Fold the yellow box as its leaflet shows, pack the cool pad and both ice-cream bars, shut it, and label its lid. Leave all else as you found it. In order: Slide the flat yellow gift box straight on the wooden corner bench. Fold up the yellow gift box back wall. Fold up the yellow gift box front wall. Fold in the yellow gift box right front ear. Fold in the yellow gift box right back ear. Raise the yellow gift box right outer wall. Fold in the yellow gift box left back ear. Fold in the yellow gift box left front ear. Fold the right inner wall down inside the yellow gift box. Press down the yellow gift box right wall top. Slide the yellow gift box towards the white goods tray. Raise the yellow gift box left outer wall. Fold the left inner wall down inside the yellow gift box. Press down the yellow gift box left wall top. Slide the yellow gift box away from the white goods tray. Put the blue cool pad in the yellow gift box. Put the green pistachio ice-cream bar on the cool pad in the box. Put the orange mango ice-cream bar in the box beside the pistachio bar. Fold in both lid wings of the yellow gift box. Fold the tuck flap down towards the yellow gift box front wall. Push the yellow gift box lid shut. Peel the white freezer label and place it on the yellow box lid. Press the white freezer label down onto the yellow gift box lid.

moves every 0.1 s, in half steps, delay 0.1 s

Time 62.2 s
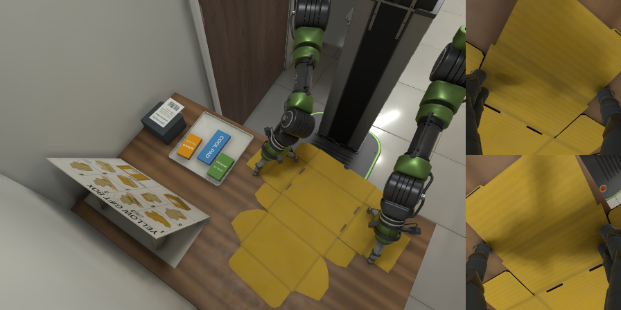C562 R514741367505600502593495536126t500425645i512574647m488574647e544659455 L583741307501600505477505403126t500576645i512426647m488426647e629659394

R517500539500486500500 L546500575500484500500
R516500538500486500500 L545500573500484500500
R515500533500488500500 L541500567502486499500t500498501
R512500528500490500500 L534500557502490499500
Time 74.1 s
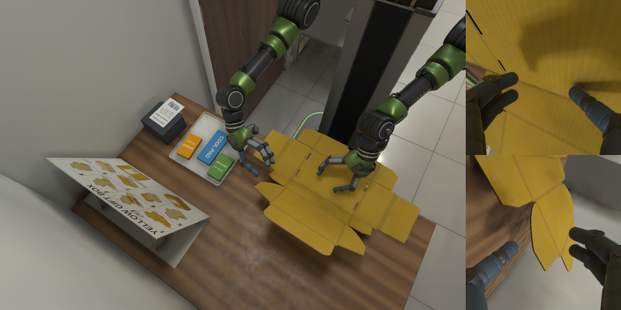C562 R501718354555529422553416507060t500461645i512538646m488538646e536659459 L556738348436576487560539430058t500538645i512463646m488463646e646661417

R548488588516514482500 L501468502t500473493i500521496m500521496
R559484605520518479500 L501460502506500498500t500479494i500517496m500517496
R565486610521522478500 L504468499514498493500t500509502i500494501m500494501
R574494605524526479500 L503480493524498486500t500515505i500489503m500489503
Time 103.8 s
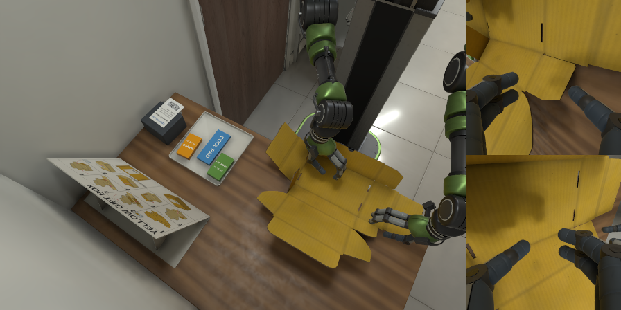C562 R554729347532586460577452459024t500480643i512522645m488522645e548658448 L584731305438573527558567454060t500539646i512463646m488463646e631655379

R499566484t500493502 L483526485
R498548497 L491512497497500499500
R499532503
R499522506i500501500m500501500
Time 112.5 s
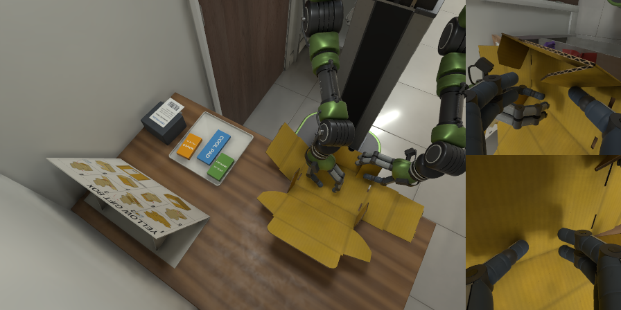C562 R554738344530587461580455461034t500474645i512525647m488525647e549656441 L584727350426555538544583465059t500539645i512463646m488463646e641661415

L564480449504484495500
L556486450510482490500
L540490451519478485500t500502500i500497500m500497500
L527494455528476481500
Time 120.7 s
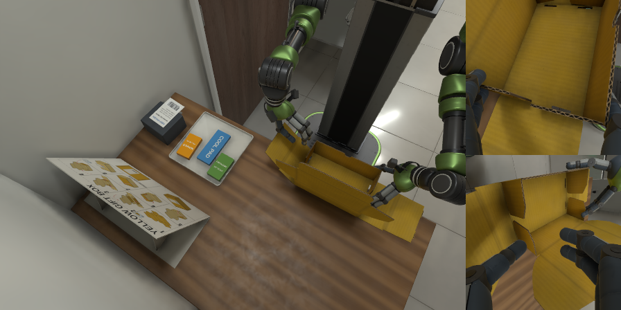C562 R525705375552569450556428459039t500471646i512528647m488528647e548661472 L583732339432573507534522591126t500575645i512426646m488426646e636660399

R400518592474514476500 Li500505502m500503501
R411536582473516482500
R437568560475516488500 Lt500500501
R461598536477516491500 Li500505503
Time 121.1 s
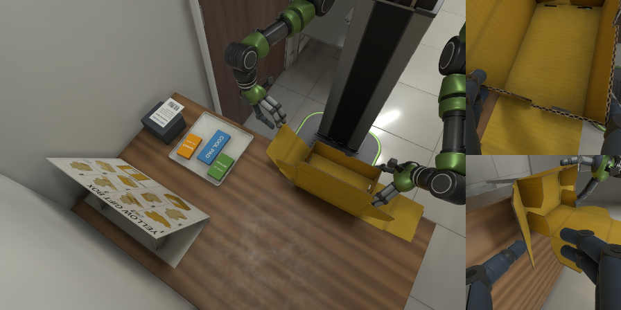C562 R509708389556553437542416467039t500471646i512528647m488528647e551661475 L583732339432573507534522591126t500575645i512426646m488426646e636660398

R482610517482514495500
R493602504486512497500 Lm500503502
R498568501490508500500 Lt500499500
R501536502 Li500506502
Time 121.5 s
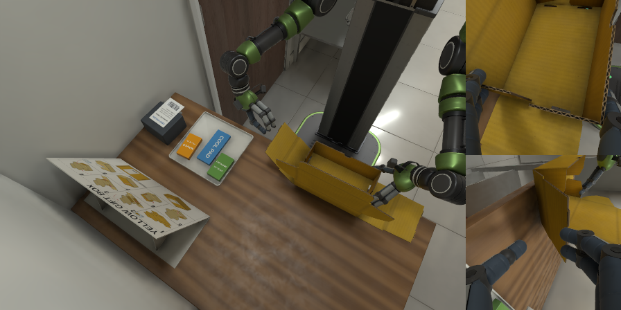C562 R506725392553543427537411473039t500471646i512528647m488528647e551661475 L583732339432573507534522591126t500576646i512425647m488426647e636660399

Lt500499500
R501504502 Lm500503501
Li500506502
hold
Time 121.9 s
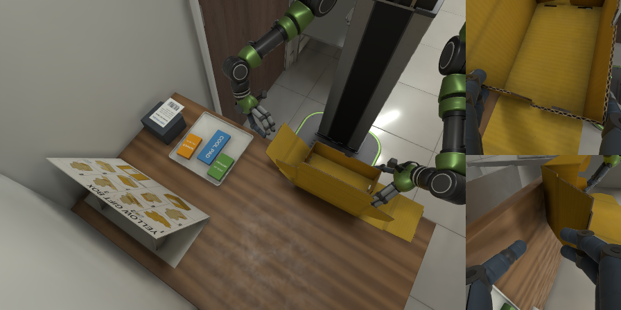C562 R506728392552542426536410474039t500471646i512528647m488528647e551661475 L583732339432573507534523591126t500575646i512426647m488426647e636660399

R507498493500498500500
R518496480499494503500
R532492466499488503500
R543490454499482506500 Lt500500499
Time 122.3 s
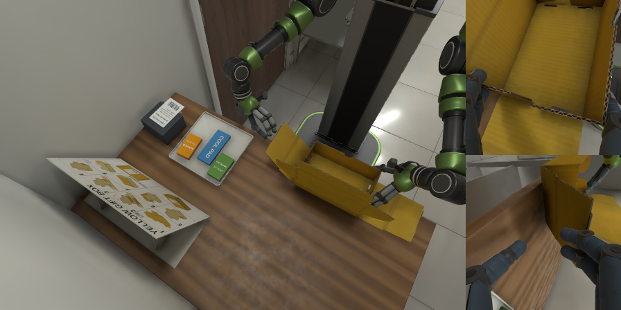C562 R508727389554543427538411476039t500471646i512528647m488528647e550661475 L583732339432573507534523591126t500575646i512426647m488426647e636660399

R551486444499480506500t500497500i500503500m500503500
R552484441499478506500
R550480442502480506500 Lt500501500m500502501
R547478444503480508500 Li500505501
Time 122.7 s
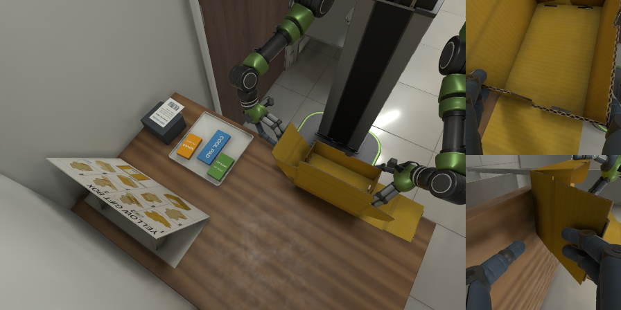C562 R517725380561545434544412480044t500469646i512530647m488530647e548661473 L583732339432573507534523591126t500575645i512426647m488426647e636660399

R547478449506482508500t500497500i500503500m500503500 Lt500497501i500503501
R548480453507484510500i500503500 Lt500492502i500504501m500504501
R547484459509486513500i500503500 L501506504t500492503i500505502m500505502
R549486462510488515500i500503500 Lt500493502i500506502m500506502
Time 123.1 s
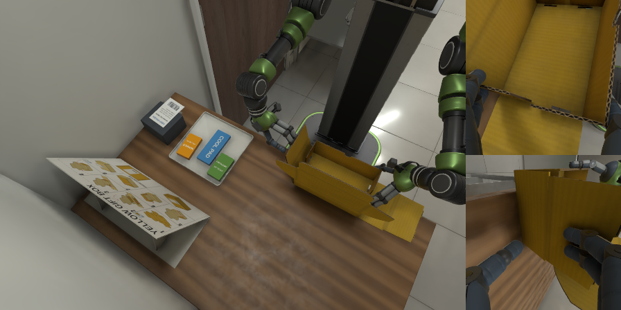C562 R525722372564551442550416482049t500466646i512532647m488533647e546661470 L583732339432573507534522591126t500571646i512426646m488426646e636660399

R550490466514492517500 L501508504t500494502i500507503m500507503
R550494466517498522500 Lt500493502i500508503m500508503
R549500469520502530500 Lt500493502i500508503m500508503
R549502469519506535500 L501508504m500509503
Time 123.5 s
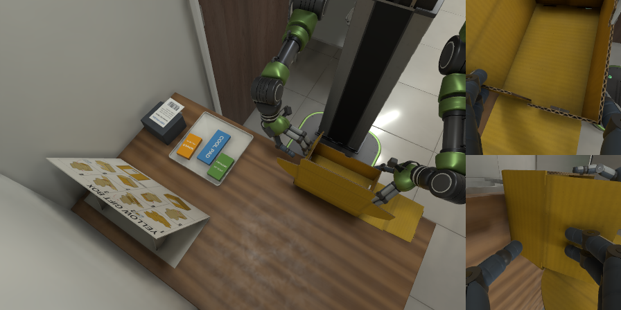C562 R532721366558563449561424476050t500466646i512533646m488533647e546661468 L583732340432573507534523591124t500568647i512427647m488426647e636660399

R546506471517508539500i500502500
R539506476515510540500 L499510503i500507502
R532510483514510541500i500504501
R522512490512512543500 L498512501506502498500
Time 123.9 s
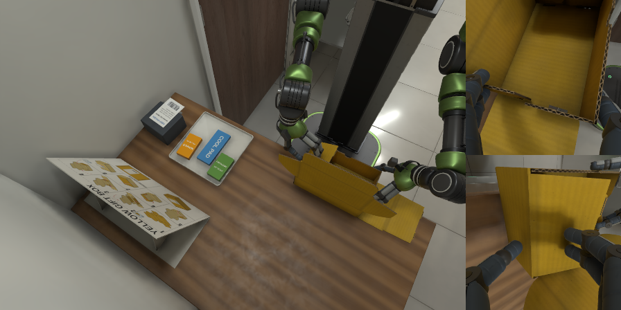C562 R539722362540579454574442466050t500466646i512533646m488533647e547661466 L584732340432573507534523591121t500566648i512430648m488428647e636660399

R517514493509512545500i500503501 Lt500495501
R514518495505512547500
R513526498501512545500
R512536499500512543500 Lm500508502
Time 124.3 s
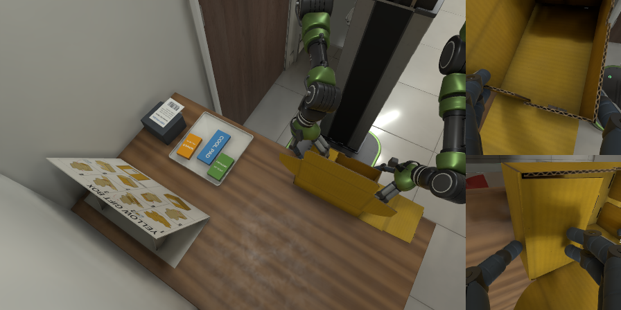C562 R541725362515588455584464459051t500466646i512536647m488533647e548661465 L584732340432573507534523591119t500565648i512430648m488428647e636660399

R509542503501512538500t500501500i500499500m500499500 Li500505502
R505540504504510531500t500506499i500495499m500495499
R502538506507508524500 Li500505501
R498536508509508520500t500505499
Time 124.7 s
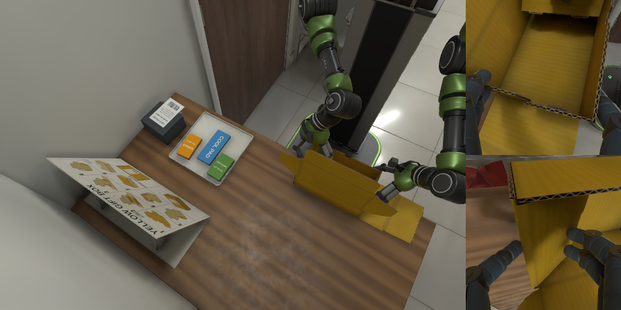C562 R542732362495590456586482453045t500469645i512534646m488530646e549661462 L584732340432573507534523591118t500565648i512431648m488428647e636660399

R498534508510508518500t500505499i500495500m500497500
R498530508510508515500i500495500m500497500 Li500505501m500508502
R497526507509508513500t500503500i500495500m500497500 Lt500495501
R499522506508506512500t500503500i500495500m500497500
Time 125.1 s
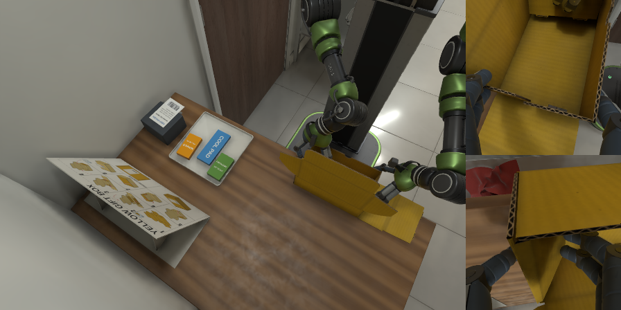C562 R541737363485591461585492448038t500474644i512530646m488526646e551660457 L584732340432573507534522591118t500565648i512432647m488428646e636660399

R498516504506504508500t500504500m500497500 Lm500509503
Rt500505499i500495499m500496499 Li500505502
R497504502t500506499i500494499m500495499
R497502502t500506498i500494499m500495499
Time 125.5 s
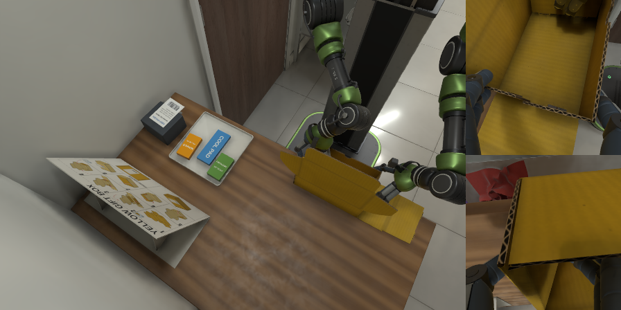C562 R541739364481591464584496446030t500477644i512527645m488523645e551659455 L584732340432573508534522591116t500564648i512433648m488429647e636660399

R495502503t500506498i500494499m500495499 Li500504501
R495500503499498498500t500507498i500493499m500494499
Rt500507499i500493499m500494499 Lm500508502
R497498502498498497500t500507499i500493499m500494499
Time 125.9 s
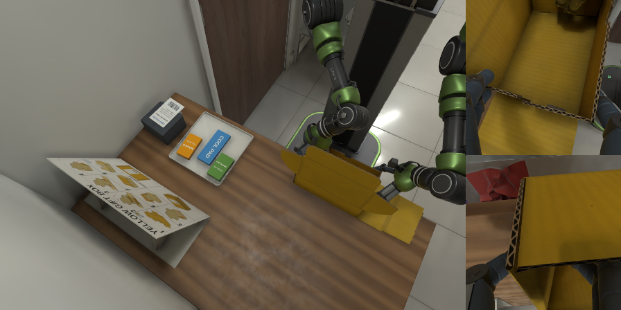C562 R540739364481591463585496447024t500480643i512524645m488520645e551660456 L584732340432573508534522591115t500564648i512434648m488429647e636660399

R495498503497498492500t500508498i500492498m500493498
R493498504494494487500t500510497i500490498m500491498 Lt500495500
R493498504492492481500t500510497m500490498 Lm500508502
R493498504487488477500t500511496i500489497m500490497
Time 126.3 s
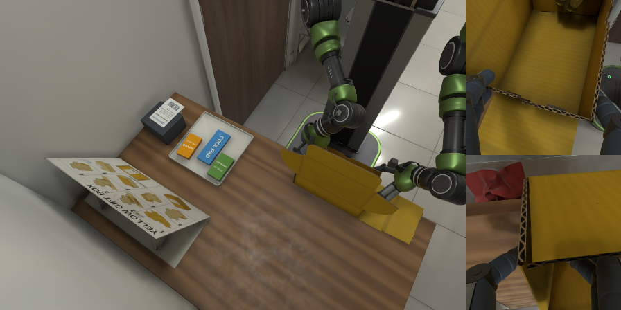C562 R540739365488591461586490449022t500482643i512523646m488520646e550660459 L584733340432573508534522591114t500563647i512435648m488429646e636660398

R492500506486488476500t500511496i500487496m500488496 Lt500495501i500504501m500509503
R493500507484488477500t500512496i500486496m500487495
R495500506484488480500m500486495
R495500506484490484500t500512496i500485495m500485494 Lm500510502
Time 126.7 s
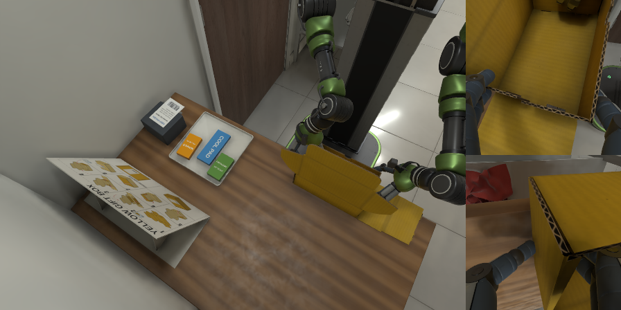C562 R539739365503588453586474457019t500485643i512522647m488519646e548661466 L584733340432573508534522591113t500563647i512435648m488429647e636660398

R496500505487492487500t500512496i500483494m500484494
Rt500513496m500483494
Ri500483494
Rt500514495i500484494m500483493 Lt500495501
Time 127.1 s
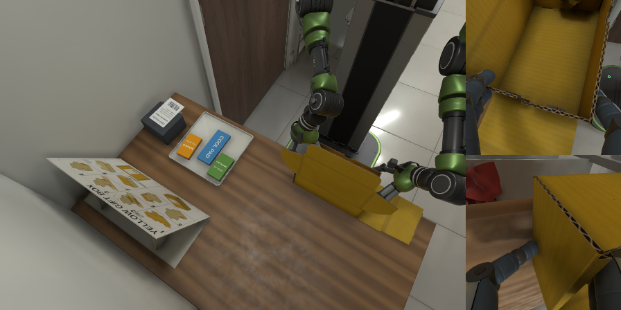C562 R538739365509585449586468461012t500487642i512517646m488515646e548661470 L584733340432573508534522591113t500563647i512435648m488430646e636660398

Rt500515494i500485494m500483493 Li500504501
Rt500516493i500485494
Rt500516493m500485494
Rt500517493m500486494 Lt500493501i500506501m500511503
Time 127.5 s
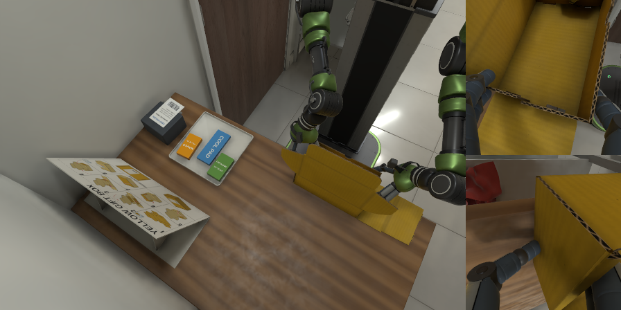C562 R538739366509585449586468461004t500489642i512511644m488510644e548661470 L584733340432573508535522591113t500562647i512435648m488430646e636660398

R502498499501502502500t500518492i500489496 L499502503502500499500t500482502i500514502m500519504
R503498498502502503500i500488495m500485493 L499496503500498500500t500474501i500520502m500525504
R503498498504504507500t500519491i500487494m500484492 L499486503498498501500t500481502i500514502m500521504
R504498499506506508500i500486494m500483492 L499478503495496503500t500490500i500506500m500515502
R504496502507508510500t500520490i500484493 L499472503492494503500t500504499i500496499m500502500
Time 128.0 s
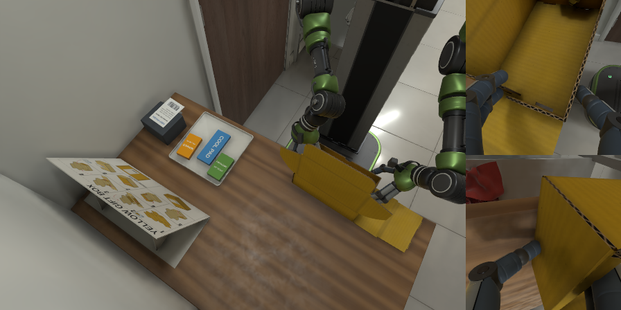C562 R538739365505587451586471458004t500490642i512513645m488510644e548661468 L584731340432573506533523591080t500545649i512450650m488447649e637661400

R504496502507508510500t500521489i500482492m500482491 L502472503491494504500t500516499i500487498m500490499
R501498502507508510500 L506474501486500507500t500523498i500482498m500484498
R501500502506506508500t500518491i500484493m500483492 L509480499481508511500t500520498i500485498m500485498
Rt500515493i500487495m500486494 L512482497476516514500t500511498i500491498
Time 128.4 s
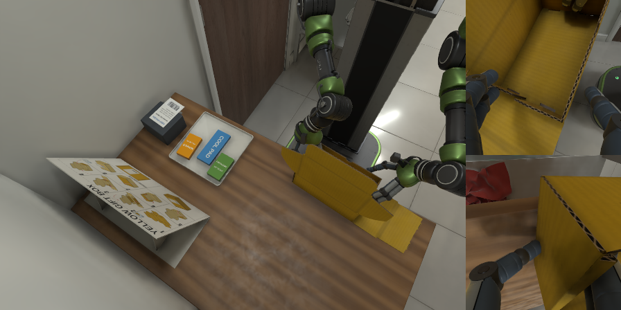C562 R539739365498589454586478453004t500490642i512512644m488510645e549661465 L584727340429571500532531590117t500567647i512433648m488433648e638661405

R501498502501502504500 L513482498472522516500
L513478501470526520500m500499499
L511472505470530520500
R499500503500500500500 L507466510469532519500
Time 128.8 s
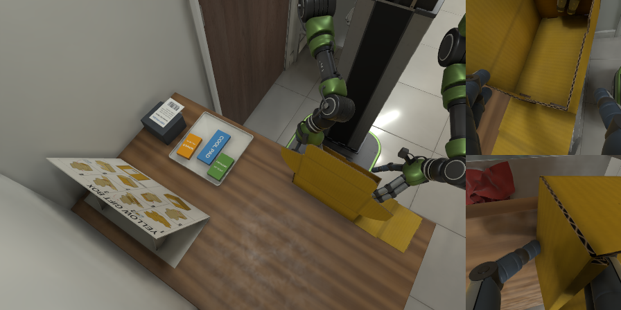C562 R539739365496589454585480452004t500490643i512512645m488510645e549661465 L586723339422563500539548578124t500571646i512430647m488430647e639661409

L503460515469532519500t500499500i500502500m500501500
L500454522468532517500t500497501i500503501m500503501
L499450527468532517500t500499500i500501500m500501500
L496444534468532517500t500496501i500503501m500504501
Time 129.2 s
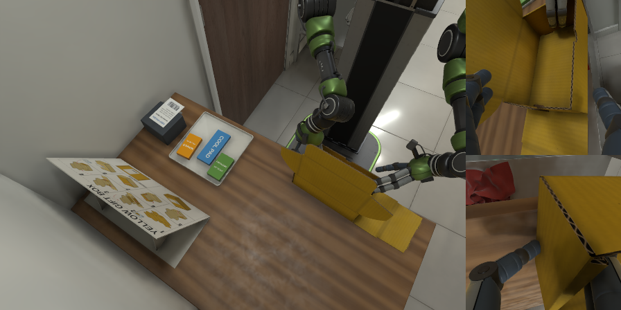C562 R539739365496589455585480452004t500490643i512512645m488510645e549661465 L586716342417555504546565560120t500569646i512432647m488432647e640661413

L494440541468532517500t500501499i500500499m500501499
L487442538470532516500t500497501i500503501m500503501
L477450530470532516500t500487502i500511502m500510502
L468460517471532515500t500497499i500503499m500503499
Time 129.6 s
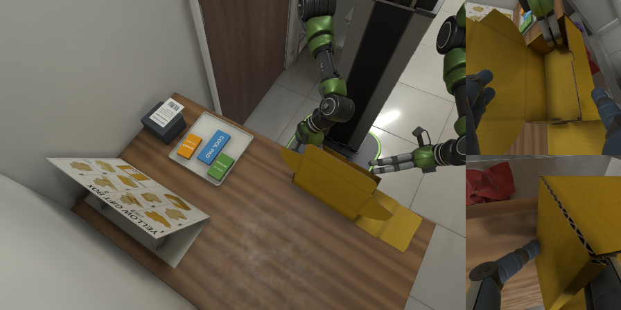C562 R539739365496589455585480452004t500490643i512512645m488510645e549661465 L584707348413549510549578538111t500564647i512436648m488436648e641661420

L460468508471532515500t500500498i500501499m500502499
L454474500473530514500t500503498m500497499
L451482499472530512500t500492501i500506501m500506501
L450488500472530512500t500499500i500501500m500501500
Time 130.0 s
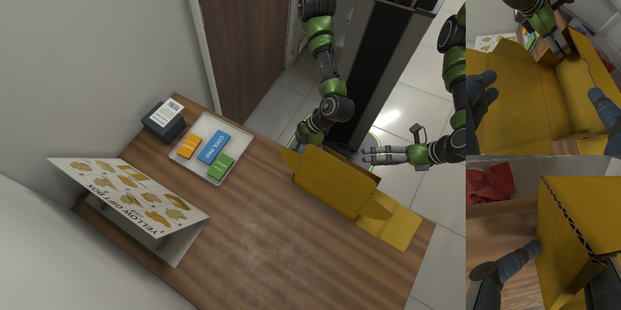C562 R539739365496589455585480452004t500490643i512512645m488510645e549661465 L577702348413545518548586516106t500562646i512439647m488439647e642661418

L449494503472530512500t500497499i500503499m500503499
L449498503471530510500t500498499i500502499m500502499
L448500502471530510500i500503499m500504499
L450502500471532510500t500496500i500505500m500505500
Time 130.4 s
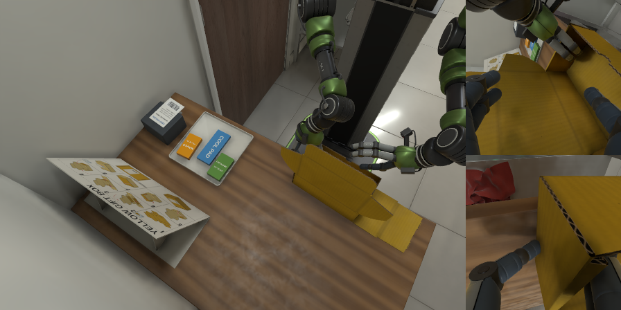C562 R539739365496589455585480452004t500490643i512512645m488510645e549661465 L569702349414543527543590493098t500558645i512443647m488443646e641661415

L448502499471532510500t500493501i500505501m500505501
L445504501471530507500t500481500i500513501m500513501
L443506505473528506500t500497500i500504500m500504500
L429510519477524506500t500489500i500510500m500510500
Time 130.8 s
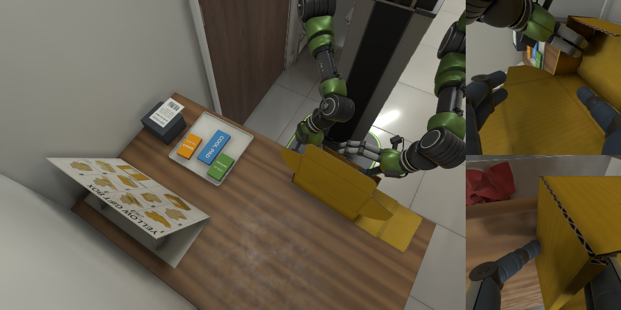C562 R539739365496589455585480452004t500490643i512512645m488510645e549661465 L560703349417544535536589471076t500545646i512452647m488453647e639661411

L411514536482520505500t500506499i500497499m500497499
L396518554486516505500
L387520562488512503500
L393522560491510504500i500498500
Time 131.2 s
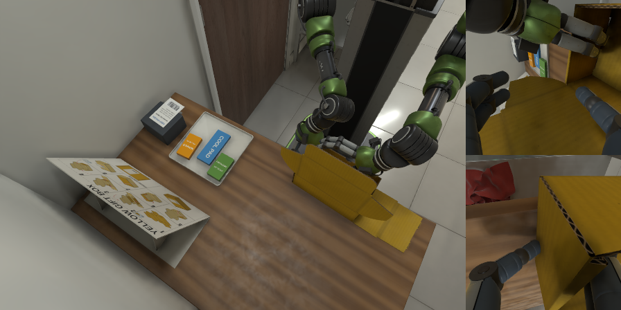C562 R539739365496589455585480452004t500490643i512512645m488510645e549661465 L544706355420546539530587460083t500550645i512450646m488451646e637661408

L411524553492508503500m500499500
L440526536495506503500
R501498502 L470528520
L491528508
